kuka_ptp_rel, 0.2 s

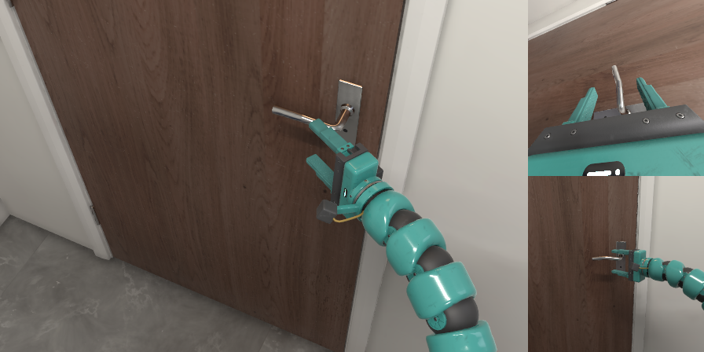R joints 29 17 -23 15 2 -12 66, 945 -113 1025, 97 24 -6, 7 -6 100, 70. Torso joints 568. Camera 300 185 1881, 57 -18 -80, -34 -94 -3

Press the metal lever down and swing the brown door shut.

PTP_REL {A1 -2.04, A2 -2.81, A3 -1.82, A4 3.91, A5 -2.89, A6 -3.05, A7 -5.15}
